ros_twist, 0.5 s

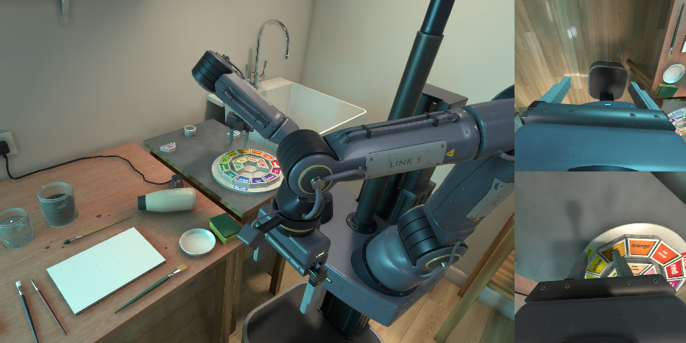R 6 -596 65, 4 -5 -100, -71 70 -6, 47. L 427 126 278, 0 0 -100, 0 -100 0, 110. Base. Camera 715 363 720, -55 -63 -55, -79 60 10

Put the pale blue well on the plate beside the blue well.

right_twist: {linear: {x: -0.135, y: -0.224, z: -0.017}, angular: {x: 0.08, y: 0.03, z: -0.90}}
right_gripper: {position: 0.047}
left_twist: {linear: {x: 0.000, y: 0.000, z: 0.000}, angular: {x: 0.00, y: 0.00, z: 0.00}}
left_gripper: {position: 0.110}
cmd_vel: {linear: {x: 0.000, y: 0.000}, angular: {z: 0.000}}
